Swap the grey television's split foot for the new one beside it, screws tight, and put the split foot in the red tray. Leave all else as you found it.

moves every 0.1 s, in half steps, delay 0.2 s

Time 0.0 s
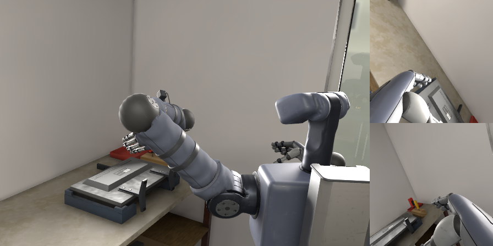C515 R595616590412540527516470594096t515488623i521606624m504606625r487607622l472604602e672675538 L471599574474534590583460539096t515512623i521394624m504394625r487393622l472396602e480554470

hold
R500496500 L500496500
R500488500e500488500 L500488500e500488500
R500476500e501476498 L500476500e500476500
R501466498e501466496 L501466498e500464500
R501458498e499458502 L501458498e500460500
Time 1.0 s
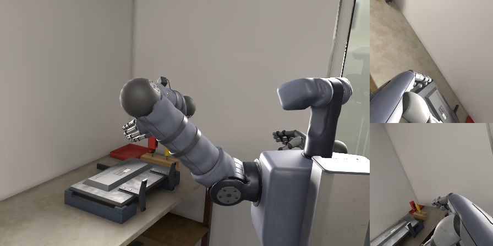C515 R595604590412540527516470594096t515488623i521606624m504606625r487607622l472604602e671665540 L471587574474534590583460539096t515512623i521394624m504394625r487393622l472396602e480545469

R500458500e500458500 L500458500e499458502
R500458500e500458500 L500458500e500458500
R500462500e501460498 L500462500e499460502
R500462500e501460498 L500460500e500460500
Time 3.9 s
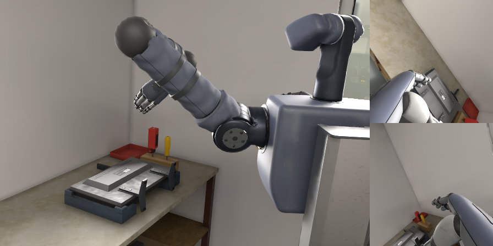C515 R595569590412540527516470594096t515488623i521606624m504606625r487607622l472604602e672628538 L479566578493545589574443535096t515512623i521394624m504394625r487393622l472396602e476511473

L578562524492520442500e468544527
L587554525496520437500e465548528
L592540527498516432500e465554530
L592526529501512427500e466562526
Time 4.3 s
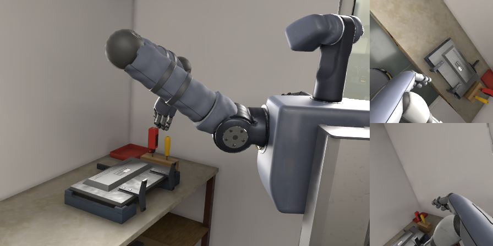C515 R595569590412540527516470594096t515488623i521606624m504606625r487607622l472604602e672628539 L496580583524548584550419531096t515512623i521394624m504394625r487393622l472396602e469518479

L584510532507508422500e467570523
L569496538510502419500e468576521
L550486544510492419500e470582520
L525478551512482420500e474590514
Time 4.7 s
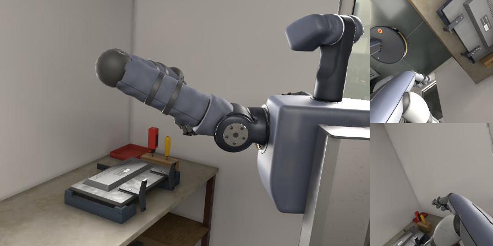C515 R595569590412540527516470594096t515488623i521606624m504606625r487607622l472604602e672628539 L516584590551523583501404526096t515512623i521394624m504394625r487393622l472396602e462531486

L499476554512472420500e479590506
L480480552507464418500e484592503
L468484544497460415500e489592496
L461488533488460411500e495588490
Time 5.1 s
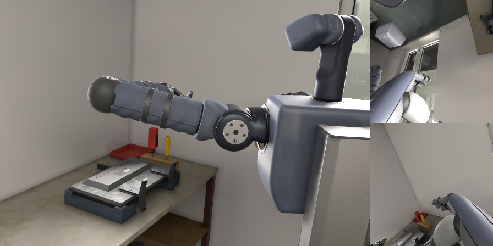C515 R595569590412540527516470594096t515488623i521606624m504606625r487607622l472604602e672628538 L519578602539487591442419513096t515512623i521394624m504394625r487393622l472396602e457548489

L451498526481460411500
L440512520477460412500
L433530511472460415500
L431546504469460418500
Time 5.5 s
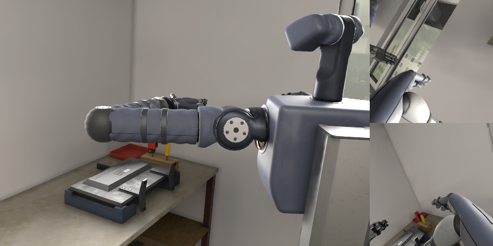C515 R595569590412540527516470594096t515488623i521606624m504606625r487607622l472604602e672628539 L508577609498485599404473494096t515512623i521394624m504394625r487393622l472396602e455568488

L432560494467462421500e517572468
L437572485467466423500e522572465
L444582477464468425500e525568464
L455584470464470431500e527560465
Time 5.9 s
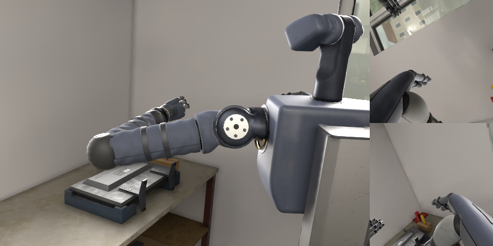C515 R595569590412540527516470594096t515488623i521606624m504606625r487607622l472604602e672628539 L492589609470519594410528466096t515512623i521394624m504394625r487393622l472396602e458584482

L467582466467474436500e527554465
L477578463470478439500e529550463
L484572461470482444500e529542465
L491564459472486451500e526534467
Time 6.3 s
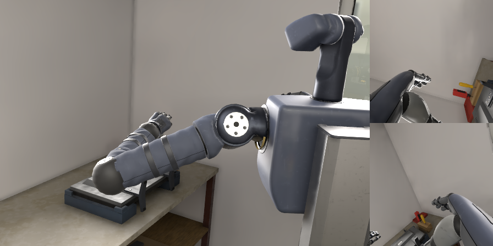C515 R595569590412540527516470594096t515488623i521606624m504606625r487607622l472604602e672628538 L484606603471554579439553441096t515512623i521394624m504394625r487393622l472396602e463597474

L497556459477488456500e525530468
L502548463480490459500e524526472
L505538468482492465500e520520477
L504530474486492472500e516516482
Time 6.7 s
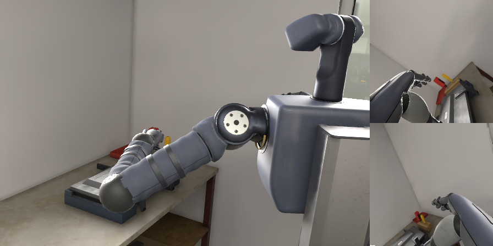C515 R595569590412540527516470594096t515488623i521606624m504606625r487607622l472604602e672628538 L482623592491578562472557423096t515512623i521394624m504394625r487393622l472396602e469605466

L505522479490494480500e513512485
L506516483492498485500e510508489
L503508491495498490500
hold
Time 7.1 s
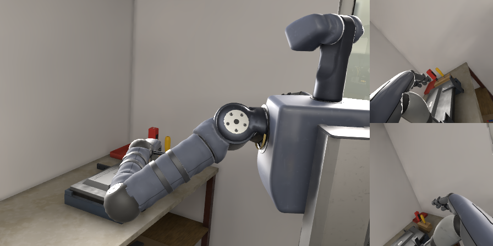C515 R595569590412540527516470594096t515488623i521606624m504606625r487607622l472604602e672628538 L484630586505584554487554417096t515512623i521394624m504394625r487393622l472396602e473609462

L500500500
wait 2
B501500502
B507500514
B516500532
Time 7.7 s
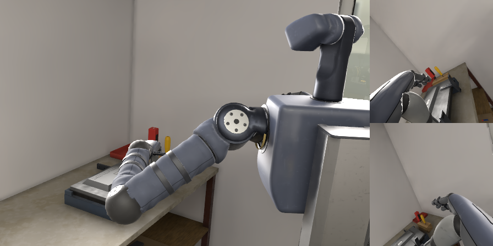C515 R595569590412540527516470594096t515488623i521606624m504606625r487607622l472604602e672628538 L484630585507585552489553416096t515512623i521394624m504394625r487393622l472396602e474610461

L497502503 B525501547
L494504504 B529501555
R494502506 B528501554
B523501544
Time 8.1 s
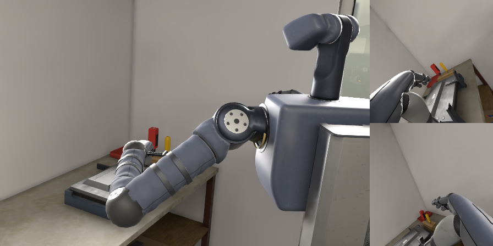C515 R588568593411539522510470595096t515488623i521606624m504606625r487607622l472604602e665628551 L477630582503585553494553416096t515512623i521394624m504394625r487393622l472396602e475610457

R503496492 B515501528
B507500510
R508498494 L507498498 B507500500
B515500498
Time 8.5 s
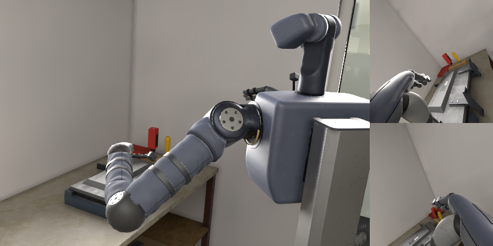C515 R567569604409540507495470595096t515488623i521606624m504606625r487607622l472604602e653628570 L459631575496585553507553415096t515512623i521394624m504394625r487393622l472396602e477609451

B525500499
L495504509 B534500499
B543500499
B550500500
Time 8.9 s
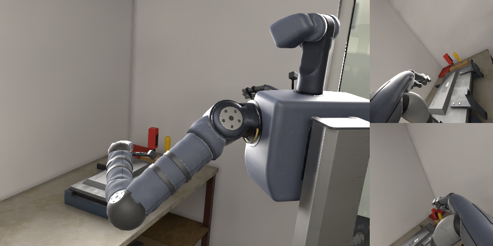C515 R567568606408539508495470595096t515488623i521606624m504606625r487607622l472604602e651628576 L459630578495585553507553416096t515512623i521394624m504394625r487393622l472396602e475610457

R501500503 B556500500
B561500500
B565500499
L499502504 B567500499
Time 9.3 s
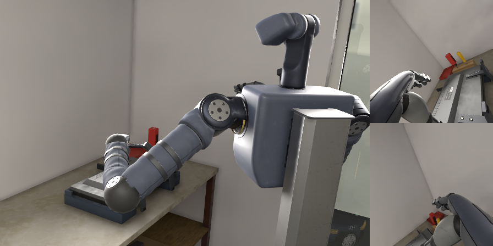C515 R561569626409540508495470595096t515488623i521606624m504606625r487607622l472604602e646628596 L454630598495585553507553416096t515512623i521394624m504394625r487393622l472396602e470610478

B569500499
B569500500
B567500500
B564500500
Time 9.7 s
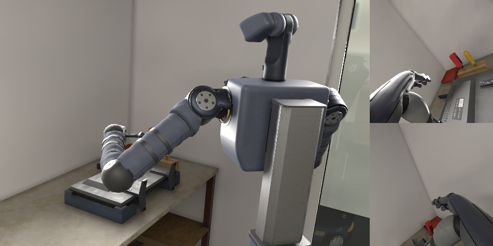C515 R553569658409540508495470595096t515488623i521606624m504606625r487607622l472604602e639628624 L446630630496585553507553415096t515512623i521394624m504394625r487393622l472396602e462610507

B560500499
B555500499
B548500500
B541500500
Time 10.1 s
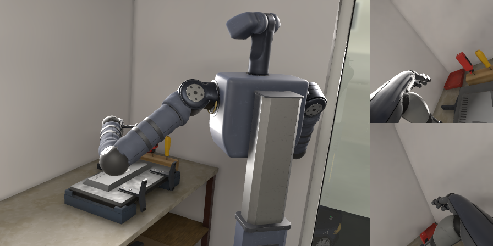C515 R546569686409540508495470595096t515488623i521606624m504606625r487607622l472604602e632628651 L438631658496585553507553415096t515512623i521394624m504394625r487393622l472396602e455609534

B533500500
B524500500
B514500500
hold
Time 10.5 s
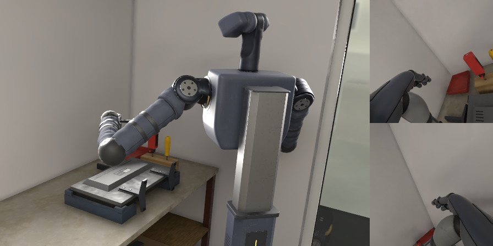C515 R542569704409540508495470595096t515488623i521606624m504606625r487607622l472604602e627628669 L434631676496585553507553415096t515512623i521394624m504394625r487393622l472396602e450609552

hold
hold
hold
hold
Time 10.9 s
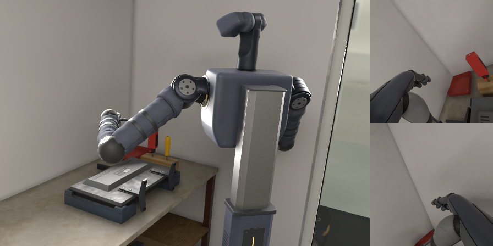C515 R541569707409540508495470595096t515488623i521606624m504606625r487607622l472604602e626628673 L433630679496585553507553415096t515512623i521394624m504394625r487393622l472396602e449609556

hold
hold
hold
hold
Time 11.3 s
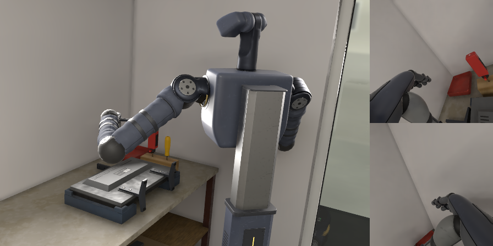C515 R541569707409540508495470595096t515488623i521606624m504606625r487607622l472604602e626628673 L433631679496585553507553415096t515512623i521394624m504394625r487393622l472396602e450610555

Li499500500m500509500r500502501
Li497500500m500530494r500525500l501510505
Li495500500m501552474r501555484l504540505
Li495500500m502549454r502558458l507562483
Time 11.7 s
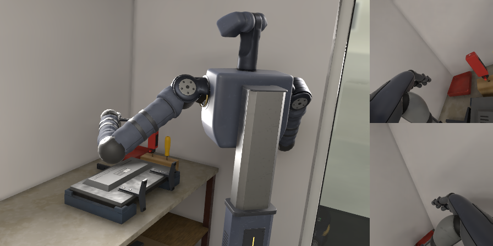C515 R541569707409540508495470595096t515488623i521606624m504606625r487607622l472604602e626628673 L433630679496585553507553415096t515512623i521394624m504396625r487394622l472396602e450610555

Lm502528458r502536448l506550456
Lr501511464l503522457
Lr501501485l500501475
Lr500500495l500500494
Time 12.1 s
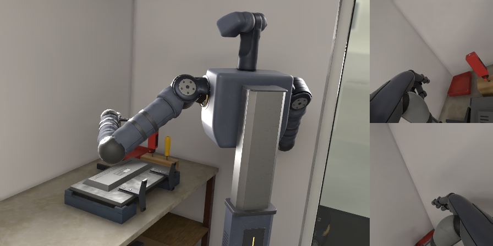C515 R541569707409540508495470595096t515488623i521606624m504606625r487607622l472604602e626628673 L433630679496585553507553415072t515512623i515395624m506455582r489459582l478460585e450610555

Lr500500498l501500498
Lt500498500i500504501l500500498
L496500511495504503500t500490501i500516501l500499498
L491498527489512509500t500487501i500517497
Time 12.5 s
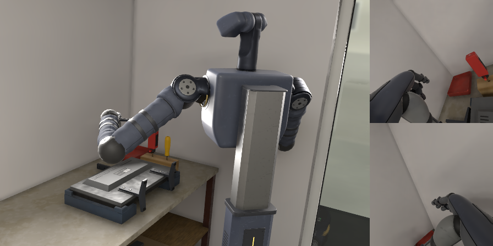C515 R541569707409540508495470595096t515488623i521606624m504606625r487607622l472604602e626628673 L433630679496585553507553415072t515512623i515395624m506456575r490460566l479462561e450610555

L487498540483518513500t500487498i500513492
L484500547478522514500t500488492i501512483
L483502549478522514500t500486484i501511487
L484504547480520516500t500490485i501510492
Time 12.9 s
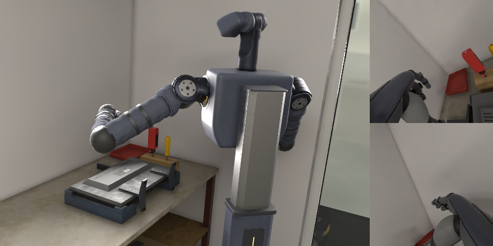C515 R541569707409540508495470595096t515488623i521606624m504606625r487607622l472604602e626628673 L431631685494589545495544411046t515497623i515415619m506456575r490460566l478461560e441603562

L481516544480520516500t501489490i500503498e474482571
L479538544480520516500t501495497i501505500e500540576
L487562546482520515500t501496499e514564577
L491584539485518514500t500497500
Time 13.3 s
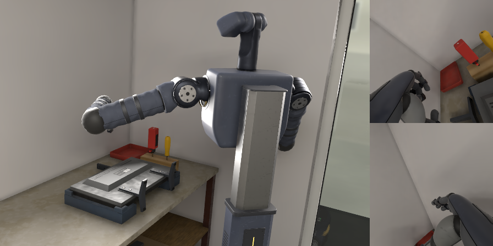C515 R541569707409540508496470595096t515488623i521606624m504606625r487607622l472604602e626628673 L426634695489595531476528407026t516482607i516426608m506456575r490460566l478461560e430591577

L492598531490514511500t500497500
L494604523492510510500t500501500i500501499
L496602520495508509500t500498499i500503498m500500498r500500499l501500499
L494602517495508509500t500499500i500499500m500500499r501500500l501500500
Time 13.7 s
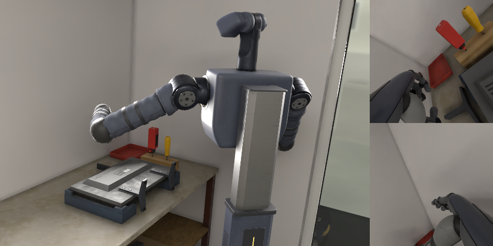C515 R541569707409540508495470595096t515488623i521606624m504606625r487607622l472604602e626628673 L424650702485596523464516408020t517478607i517430608m506456575r490460566l478461560e434604592

L495596515495506509500t500498500r500500501
L497580514496506507500m500500501r500500501
L499556510496504505500
L499524504
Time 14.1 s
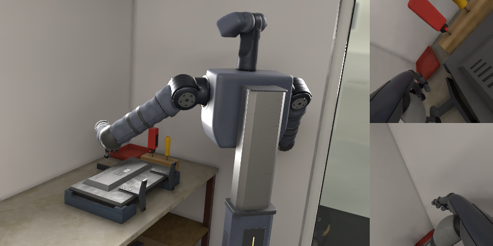C515 R541569707409540508495470595096t515488623i521606624m504606625r487607622l472604602e626628673 L423675706479596519457508410019t517477606i517429608m506456574r490460566l479461560e441614601

hold
hold
hold
L494520504
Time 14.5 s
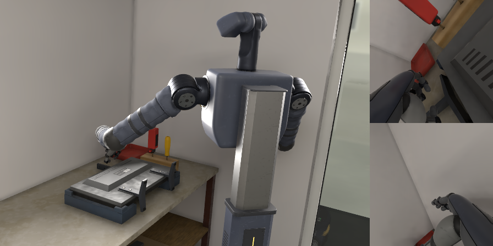C515 R541569707409540508495470595096t515488623i521606624m504606625r487607622l472604602e626628673 L422680707478596518455507411019t517476606i517429608m506456574r490460566l479461560e444616605

L491538508
L490540509
L491532508
L494524504
